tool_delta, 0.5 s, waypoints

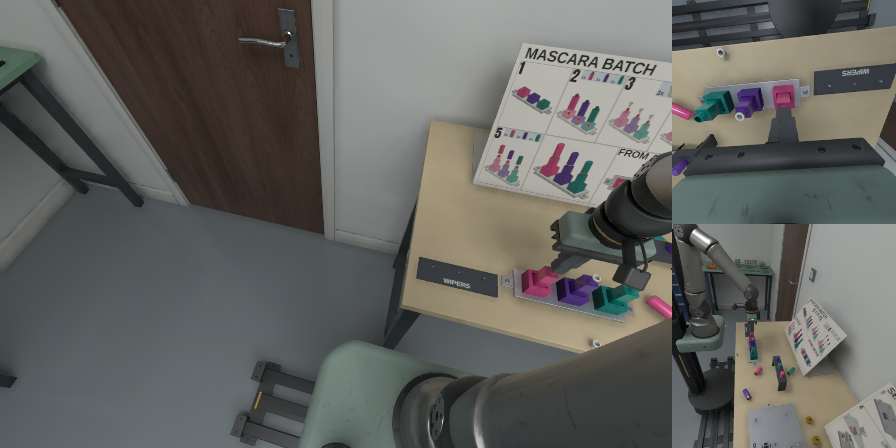R 390 506 233, 0 100 1, -96 0 26, 0. Base. Camera 1458, 0 85 53, 100 0 0

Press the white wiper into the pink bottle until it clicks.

R500500500500500500500 B500500500
